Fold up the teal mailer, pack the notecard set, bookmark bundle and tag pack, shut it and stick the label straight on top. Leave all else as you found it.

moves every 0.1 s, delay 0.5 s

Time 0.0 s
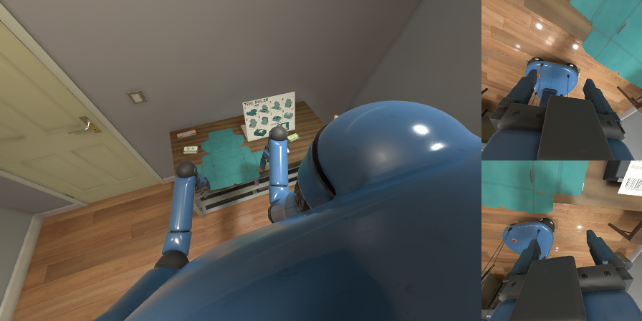C557 R540687366500600500583500556094e537651289 L447694327500600500583500556094e448646248

hold
B502499498
B507496492
B513491484
B520487477
B525483471
B530480466
B532478462
B534477459
B534477458
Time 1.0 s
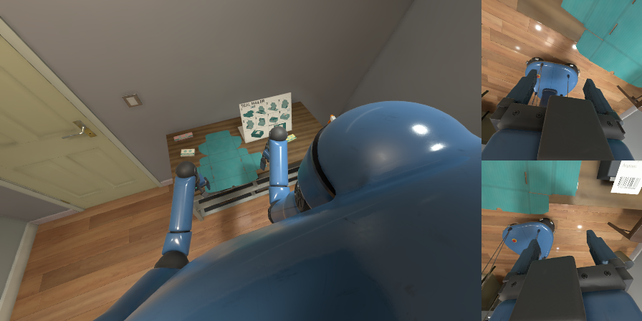C557 R540686366500600500583500556094e537652290 L448694328500600501583500556094e448646248

B533477460
B531478462
B529481466
B525484471
B519487477
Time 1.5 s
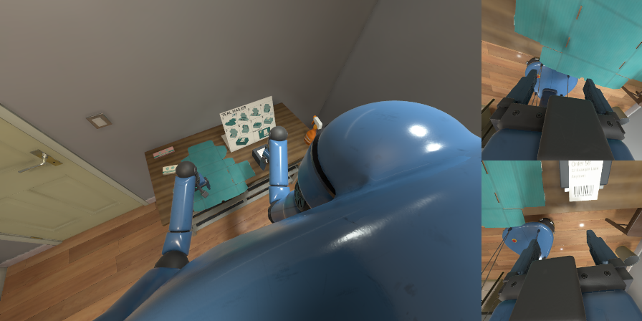C557 R540687366500600500583500556094e537651287 L448694327500600500583500556094e448646244

B512491484
B506496492
hold
hold
hold
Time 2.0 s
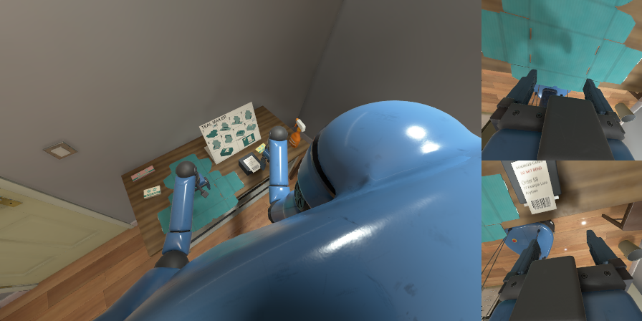C557 R540687365500600500583500556094e537651287 L447694327500600500583500556094e447646245

hold
hold
hold
hold
R500499499
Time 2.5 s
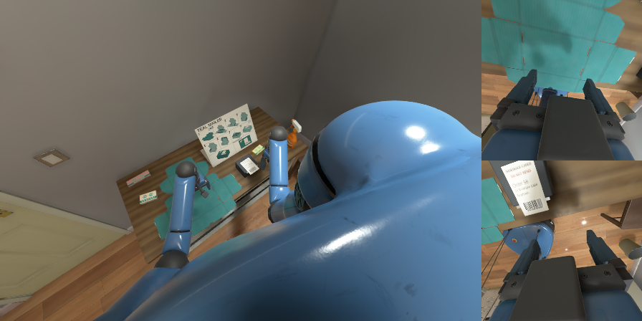C557 R540687366500600500583500556094e537651290 L447694327500600500583500556094e448646248

hold
R500500500500500500460 L500500500500500500460
R494502498501500500460 L495504499500500500460
R483505495502500500460 L488512497500500500460
R471509492501500500460 L479521494501500499460
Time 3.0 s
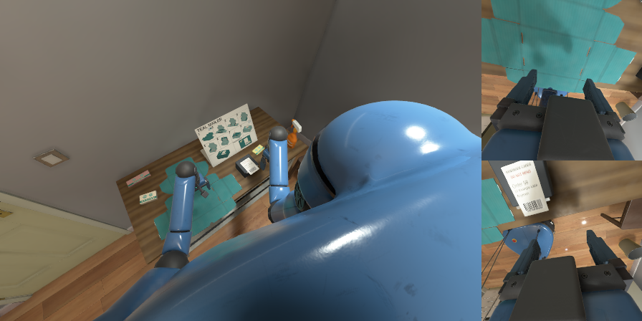C557 R540687366500600500583500556094e537651289 L447694327500600500583500556094e447646248

R461512488501500501460 L472528493501500499460
R454515486500500501460 L468533492501500499460
R451517485499500501460 L466535492501501499460
R451517485499500501467 L470533492501501499467
R451518485499500501500 L477528494
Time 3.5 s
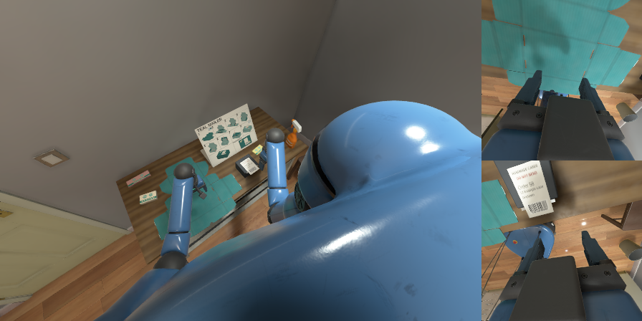C557 R535689364500600501583499556068e537652287 L444698326500600500583500556068e447646247

R451518485498500501500 L486524496
R451517484 L493520498
R451517485 L497514500
R450517485
R450516485499501502500 L500500500
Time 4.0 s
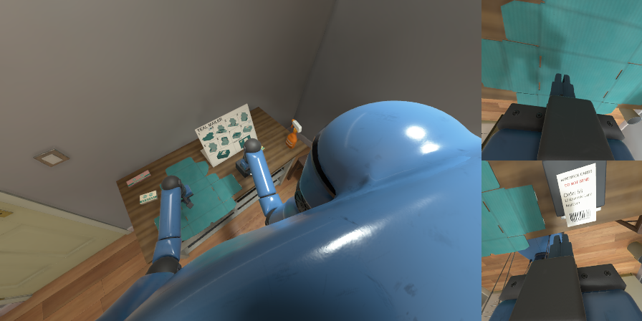C557 R510697357499600501583500556000e535652282 L427715322503600502583497555000e442647244

R451517485
R451517486
R451517486
R455516487
R462515489
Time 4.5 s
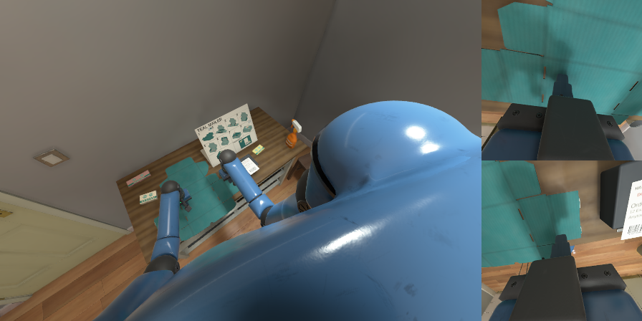C557 R483707349499600499583501556000e530652283 L424723322502600502583497555000e440647245

R474516493499500501500
R486518496
R495514499
R499506500
hold
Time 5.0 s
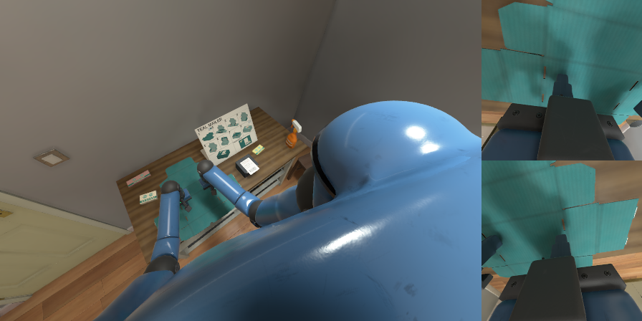C557 R457717341498600499583502555000e519650289 L424723322502600502583497555000e440647245

R500499500
hold
R500501500 L500502500
R500505500 L500505500500500499500
R500507501 L500507500
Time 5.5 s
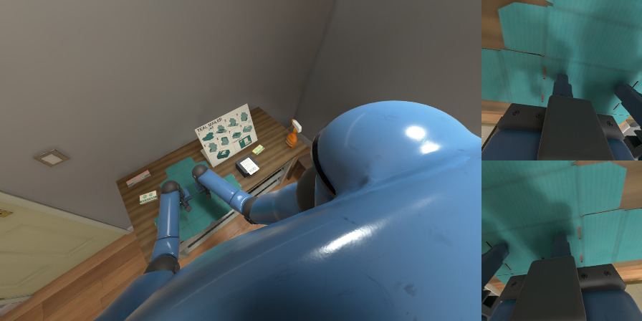C557 R451723340497600498583503555000e514648292 L424723322502600502583497555000e440647245

R500507501 L500507500
R497505502 L498505502
R493502504 L493504504
R487503507 L487504507
R483503510 L482504510
R483503510 L482504510
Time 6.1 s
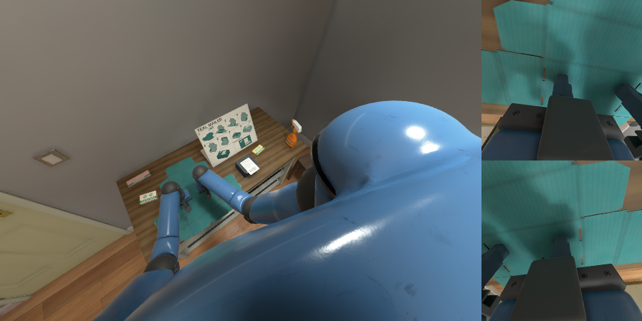C557 R451725340497600498583503555000e513648292 L424725322503600502583496555000e440647245

R485503508 L485504508
R490503505 L489504505
R495503503
hold
hold
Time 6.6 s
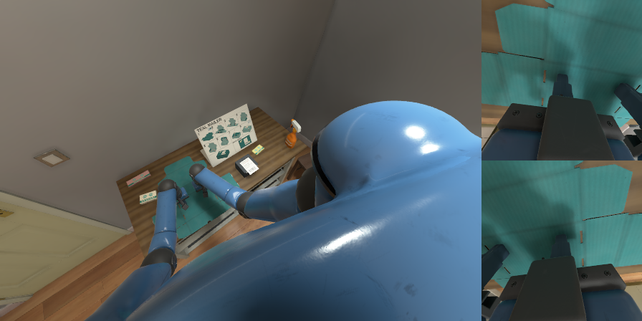C557 R446726344497600498583503555000e508645297 L419726326503600502583496555000e437645250

R499501501 L499502500
R499494501501500500500 L498495500
R501487503 L496488499500500501500
R507487511 L487488498500500501500
R514493522501500499500 L476493496499500501500
R520499533501500498500 L464498495499500502500
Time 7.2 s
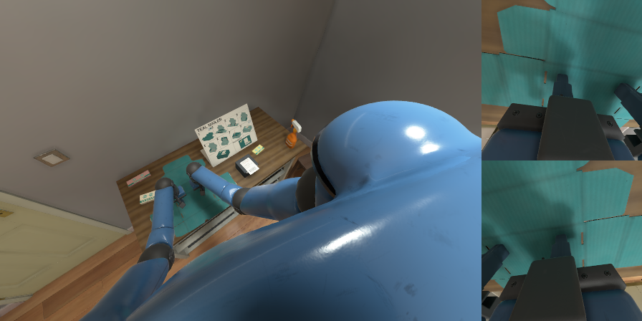C557 R443726345497600498583503555000e504643300 L416726327503600502583496555000e435643253

R524502541 L455502494499500502500
R525503543501500498500 L452504493
R523503540 L455503494499500502500
R518502531501500499500 L465502495
R514501522501500499500 L475501496499500501500
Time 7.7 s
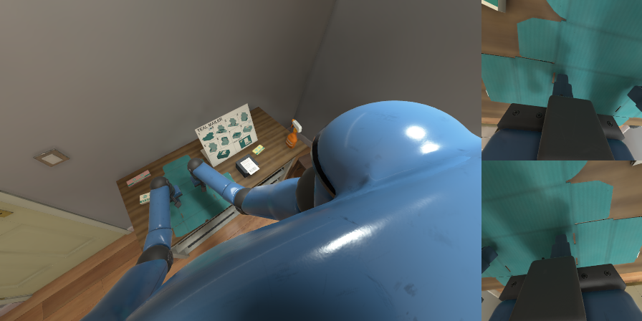C557 R446721350498600499583502555000e506643300 L410722326502600501583497555000e434643252

R508500511 L487500497
hold
hold
hold
R502501499 L501501501
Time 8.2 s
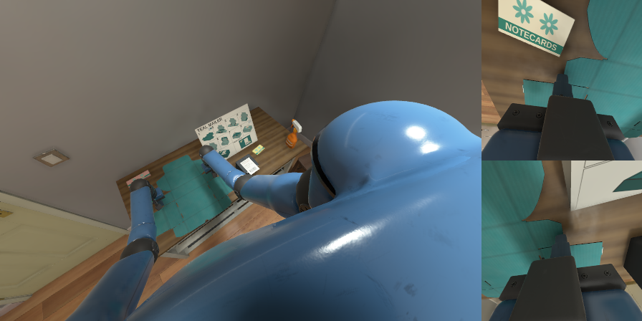C557 R459723371501600500583499555000e506638311 L387723323499600500583501555000e424638256

R504503498500501500500 L502503502500501500500
R503507498 L503506503
R499509498 L504508502
R497506497 L505506503
R496502497 L505502504
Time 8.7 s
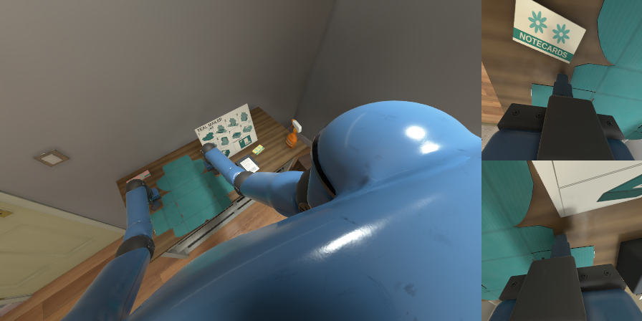C557 R461723374501600501583498555000e506637313 L384723322499600499583501555000e422637258

R497500498 L505500504
L504499503
L505491503
L507482504
R498499498 L510478506
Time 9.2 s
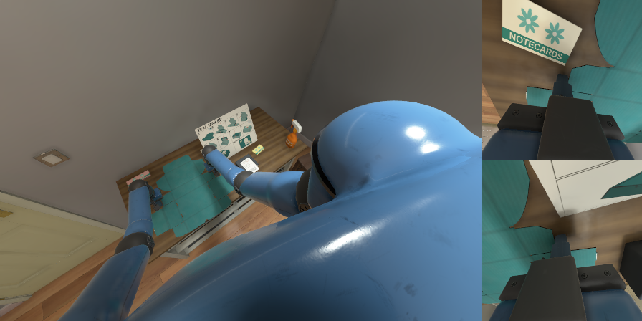C557 R461726372501600501584499554000e506637313 L385726323499600499584502555000e421635260

L514477509
L520482512
L525489515501501499500
L528500517502501497500
L526508517502500496500
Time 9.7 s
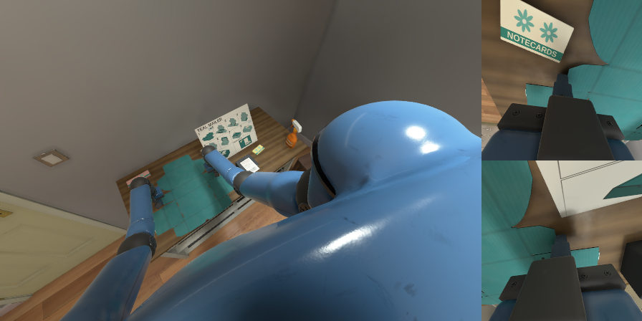C557 R461726372502600501584498554000e505637313 L387722325498600499584502555000e423636259

L522511515503500495500
L519516512504500494500
L512519507504500495500
L506519504504500496500
L503517502502500497500
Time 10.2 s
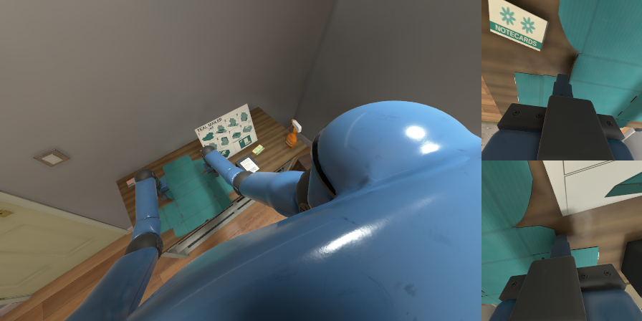C557 R460726372502600501584498554000e505637314 L397715331499600500584501554000e428637260

L501512501501500498500
R499500499 L500507501501500499500
R497499498
R495492497
R493484496
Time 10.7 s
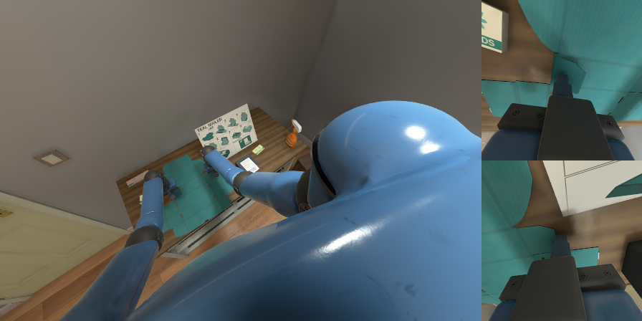C557 R460726372501600501584498554000e505637314 L405723337508600506584490554000e427634265

R489479493
R484477490
R478483486 L501507500
R474492483
R471503481498500503500
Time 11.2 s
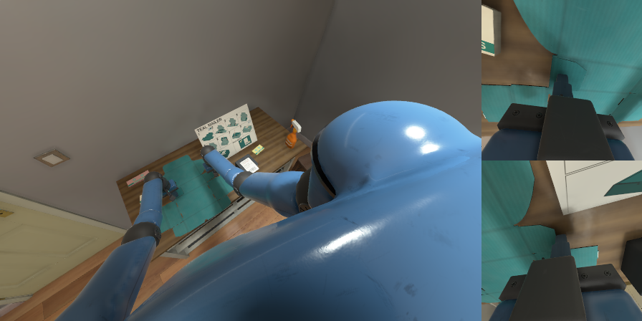C557 R459724372502600502584498554000e505638313 L405725338510599507584488553000e425632267

R472509484497500504500
R477515487496500505500
R482521490496500506500
R488523494496500506500
R493520497497500505500
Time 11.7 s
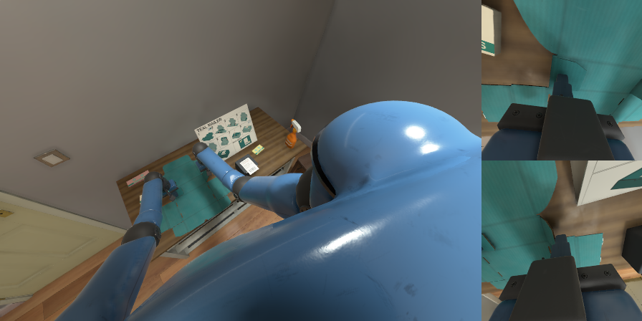C557 R451714367502600501584498554000e503639309 L405725338510599507584488553000e425632268

R497512500498500503500
R499505501
hold
hold
hold
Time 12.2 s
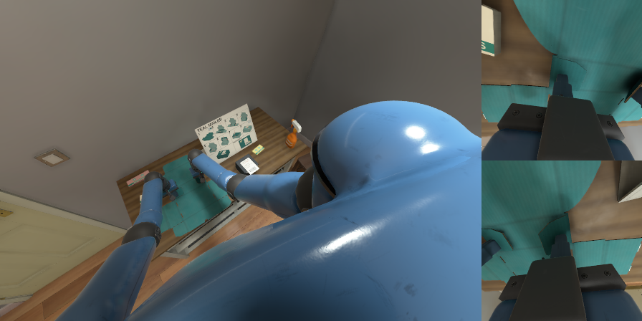C557 R440722360492600495584509554000e498636311 L405725338510599507584488553000e426632267

hold
R499503503
hold
hold
R499491503 L500496500
R500478502501500499500 L500483499499499501500
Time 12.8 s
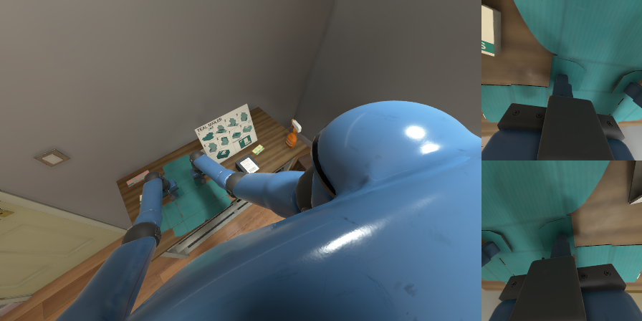C557 R440725360490599494583512554000e498635312 L405725338510599507584488553000e426632267

R505468498502500498500 L501468495499499502500
R512463491502500497500 L504462485499500503500
R526472480502500497500 L508470468498500503500
R538486471502500497500 L510483453498500503500
R545500470501500497500 L509496446498500503500
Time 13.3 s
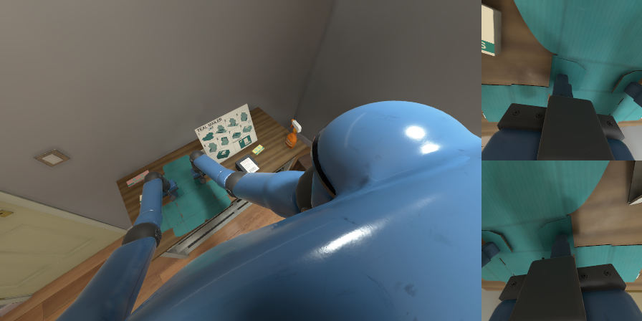C557 R440723360490599493583512554000e499635312 L406724337510599507584488554000e426633266

R547508473501500497500 L506506445498500502500
R548517477501500497500 L502515447497500502500
R547522479502500497500 L500521448497500503500
R545523481502500497500 L499522451498500503500
R542521483 L499521454498500502500
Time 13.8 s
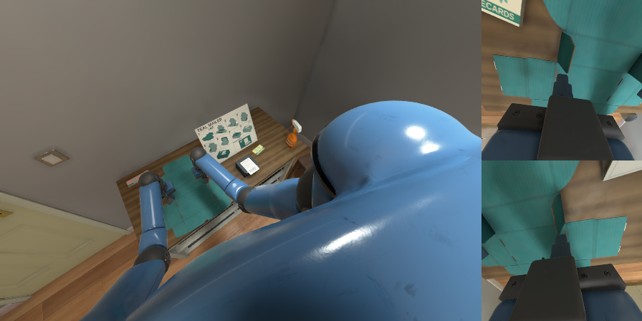C557 R450709352494600497584506554000e511645298 L408710325505600504584493554000e434645248

R534516486501500498500 L499516463499500502500
R524511490 L500512474499500502500
R512507495 L500506487
L500502496
hold
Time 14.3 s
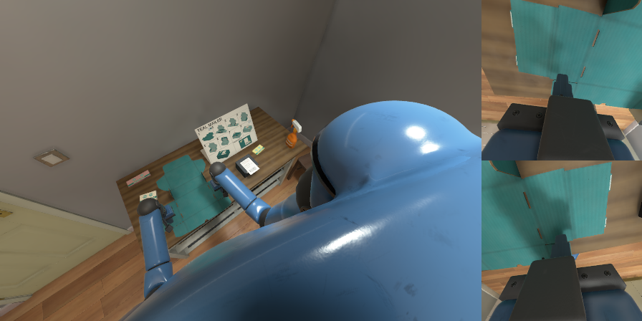C557 R476718339499600500584501554000e530652281 L410718296501600501584499554000e443652223

hold
hold
hold
R501499499
R501498499
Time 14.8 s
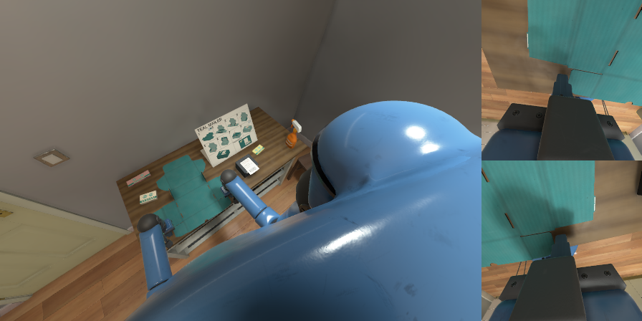C557 R487723335501600501584499554000e537653274 L409723284498600499584502554000e447653215

hold
hold
R500501499 L500501500
R499506498 L500506501
R497511497 L501511502500501500500
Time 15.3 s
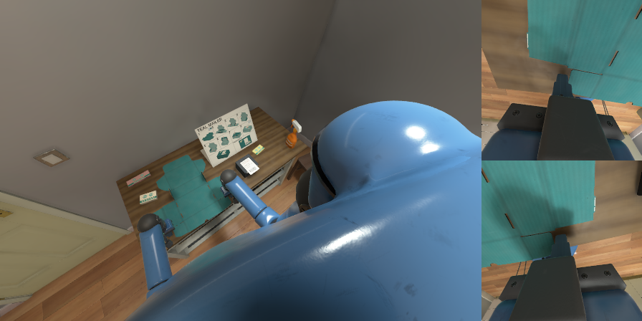C557 R487723335501600501584499554000e537653274 L409723284498600499584502554000e447653215

R496508497 L503508503
R496503498 L505503504
R497500498 L506500504
R499499499 L505499503
R499499499500500500500 L505491503
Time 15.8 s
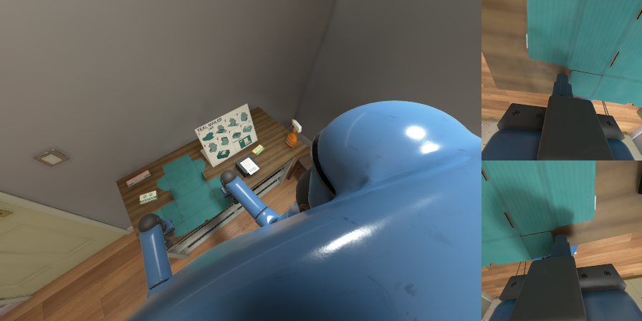C557 R487724334501600501584499554000e537653273 L409724284498600499584502555000e447653215

L506482504
L510478506
L514477509
L520482513
L525489516
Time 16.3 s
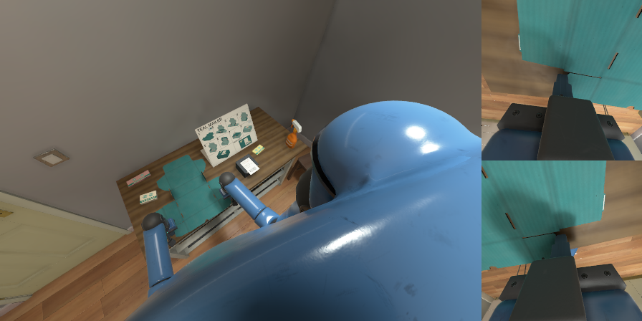C557 R485726333502600501584498554000e537653274 L411726286498600499584502554000e446653216

L528499517502500496500
L526508517503500495500
L521512515504500495500
L518517512504500494500
L512519507504500494500
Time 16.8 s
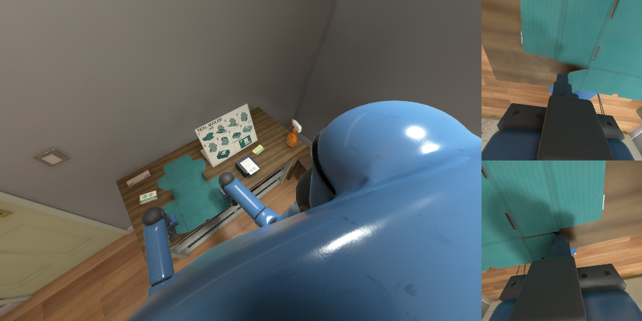C557 R486726334503600502584497554000e536653274 L416715289497600498584504554000e446653216

L507519504503500495500
L503516502502500497500
L501512501502500498500
R499500499 L501507500
R497499498
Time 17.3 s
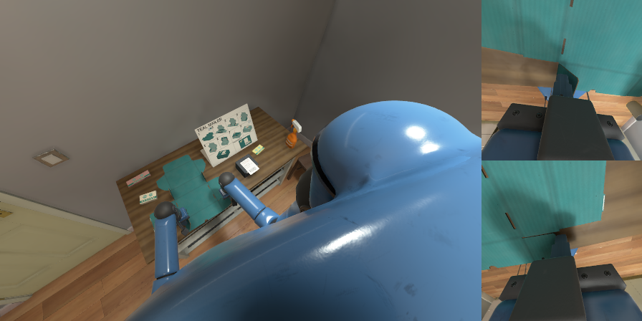C557 R485726333501600501584498554000e536653274 L428719297505600503584494554000e446653218

R496491497
R494482496
R489477493
R484477490
R478483486
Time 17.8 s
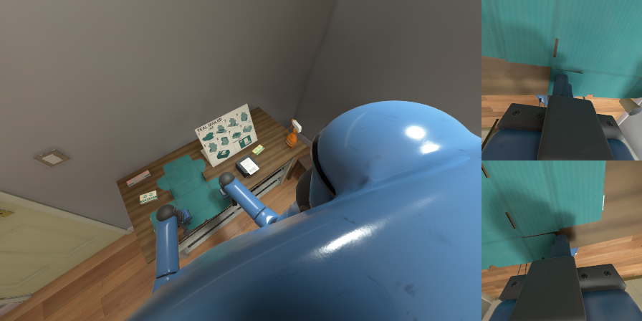C557 R484726334501600502584498554000e536653274 L430725299510599507584487553000e445653219

R474491484 L501507500
R471502482497500503500
R472508484497500504500
R477514486496500506500
R482520489496500507500
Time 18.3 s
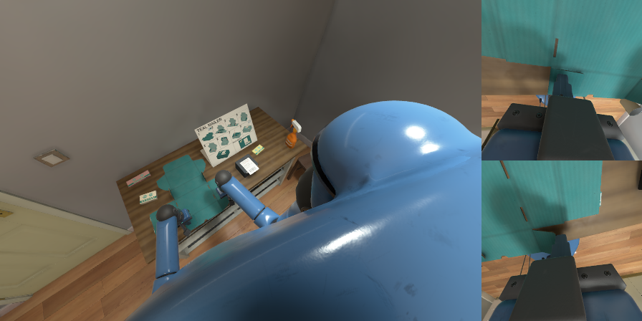C557 R481716331502600502584497554000e536653274 L430725299510599507584488553000e445653219

R489522493496500506500
R494520497496500505500
R497513500
hold
hold
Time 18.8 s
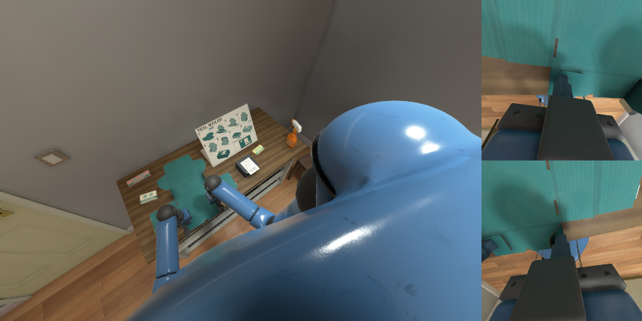C557 R468717323497600498584503554000e534653276 L430725299511599507584487553000e446653219

R498492500501491500500 L502498501502507500500
R497483499502483500500 L503489502504515501500
R497474498502481500500 L504477504505518501500
R498470498501481499500 L504470503505519501500
R499472498501481499500 L503471501505519500500
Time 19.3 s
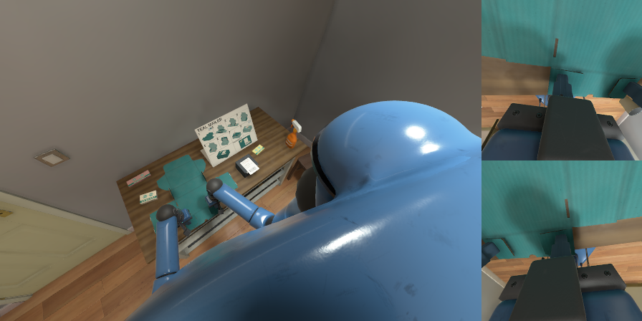C557 R465725321490599494584512553000e533653277 L430725299510599507584487553000e446653219

R500477499502482500500 L501477502505518500500
R502487500502482500500 L496486508505517500500
R504495501501482499540 L493495515505517501500
R505499502501483499540 L492499518505516501500
R506499502501483499540 L492499518505516500540
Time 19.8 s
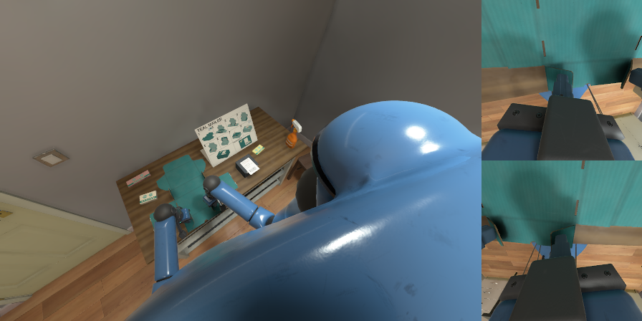C557 R464715319492599493567510574000e533653276 L432716299512599511594486530000e447653216

R506499501501482500540 L492498517505516500540
R506498501502482500540 L492498517505516501540
R506498501502483500540 L492499516505516501540
R505499501501483499540 L492500516505516501540
R505499502501483499527 L494502515505517500540
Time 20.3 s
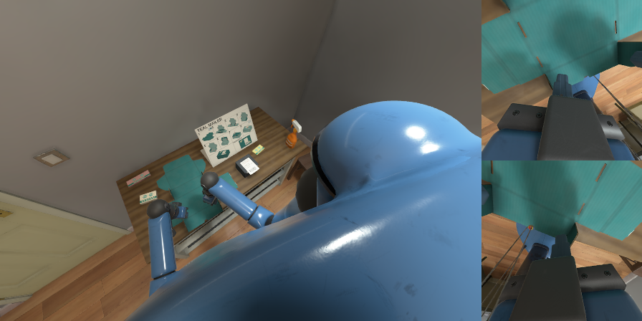C557 R465708320495600494538507592000e533653276 L430710305515597516599485496000e446653219

R505499502502482500500 L497504514504517500540
R505499501502482500500 L498507513505516501540
R505500501502483499500 L500509511505516501533
R503501501501483499500 L502512509505516501500
R502503500501483500500 L503514509505516500500
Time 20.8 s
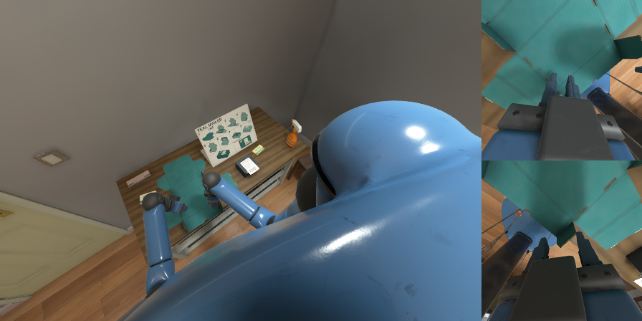C557 R468707320497600495505505600063e534653275 L426709314520596520593488464027e442651228

R501504500502483500500 L504516508505516500500
R500506500502483500500 L504516508505516501500
R500512501501487500500 L504514507504515501500
R501518500501491500500 L503512506504512500500
R500520500 L502507503502507500500
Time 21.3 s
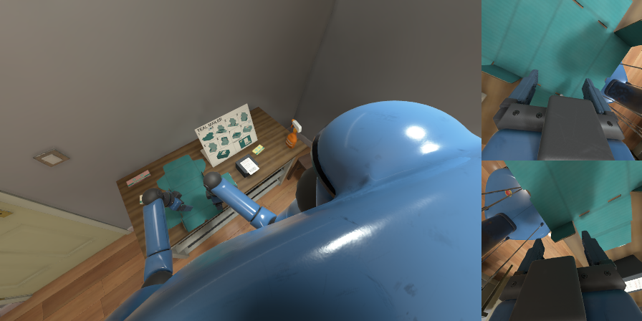C557 R471707321499600498472502596076e535653275 L425714321526594521577493436089e439650235

R500520500500499500500
R500512500
hold
L500500500
hold
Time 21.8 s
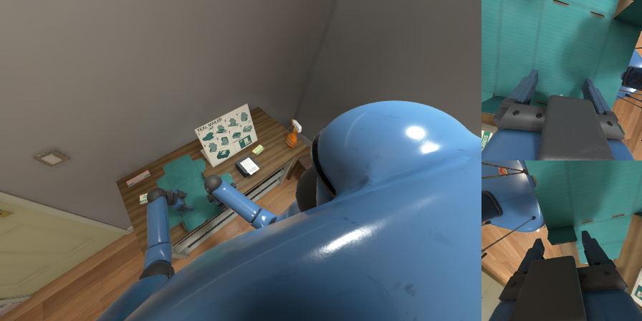C557 R471713321500600500447500585076e536653274 L427722325531593520556499417089e437648241

R500500500 L500501500
R499500501 L500505500500501500500
R497500502500501500500 L501510500
R497500503 L501512501
R497500504 L502513500
R498498504 L502514500500500500500
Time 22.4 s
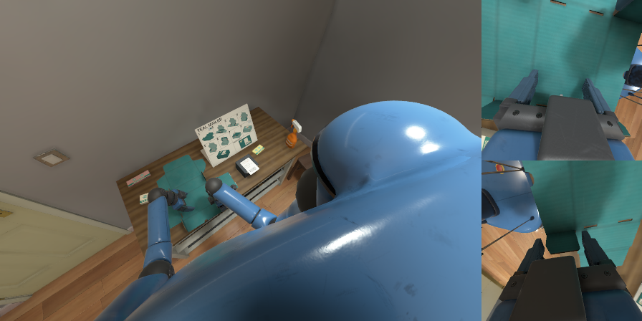C557 R471718321500600500446500584076e536653274 L427722325532593520554500416089e437647242

R497497505
R496495506
R495491508
R492486512
R489484517
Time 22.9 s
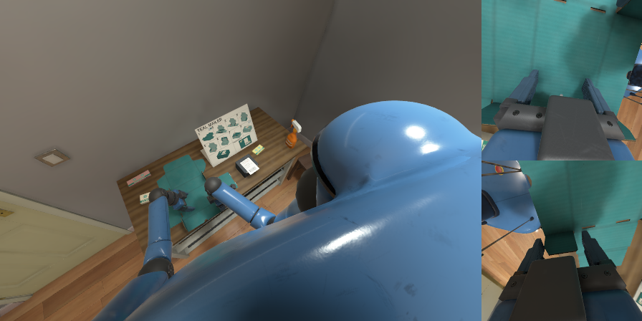C557 R470718323500600501447499585076e534653277 L427725327532593520553500415089e435647245

R486485523
R483489527
R481495528
R481501529
R482509529
